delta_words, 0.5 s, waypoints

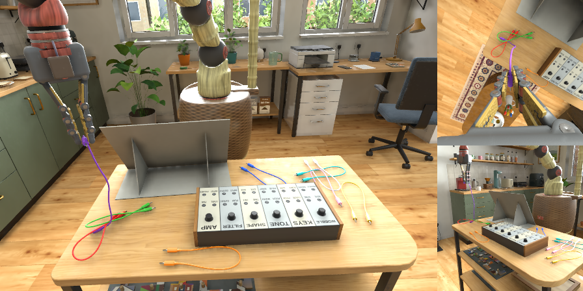R -301 221 480, 0 100 1, 83 0 56, 10. Base. Camera 576, -2 48 88, 100 4 0

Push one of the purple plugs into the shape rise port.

R right 15 up 67 away 5 ccw 24 close 3 B500500500
